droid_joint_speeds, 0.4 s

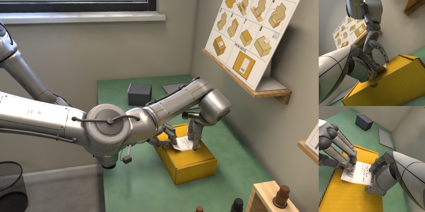R joints 67 19 -42 46 83 -75 -48, 771 -66 893, -11 -4 -99, 21 97 -6, 43, tips 14 20 134, 25 80 135, 6 80 134, -11 82 132. L joints 29 0 -52 74 -61 -67 88, 692 -55 895, 73 11 -67, -66 -12 -74, 0, tips 17 -44 134, 25 -56 135, 7 -57 134, -11 -54 131. Torso joints 753. Base. Camera 456 -781 1495, 21 84 -51, 97 -23 3

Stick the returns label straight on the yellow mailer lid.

[-0.20, 0.23, -0.10, 0.61, 0.00, 0.04, 0.33, 0.57, 0.000, 0.000, 0.000, 0.000, 0.000, 0.000, 0.000, 0.003, 0.001, 0.000, 0.000, 0.000, 0.00, 0.00, 0.00, 0.00, 0.00, 0.00, 0.00, 1.00, 0.000, 0.000, 0.000, 0.000, 0.000, 0.000, 0.001, -0.002, 0.002, 0.000, 0.000, 0.000, 0.000, 0.000, 0.000, 0.000]
